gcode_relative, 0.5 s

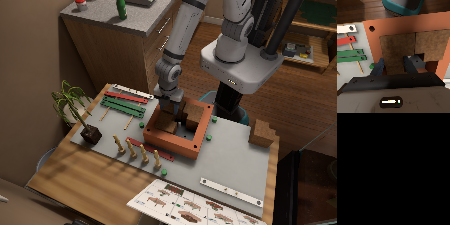R 518 25 118, 0 1 -100, -40 92 1, 55. Camera 857 387 797, -39 -42 -82, -72 70 -1

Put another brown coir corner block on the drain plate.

G91 G1 X1.0 Y1.8 Z-3.9 A0.1 B-0.3 C0.2 S44.6
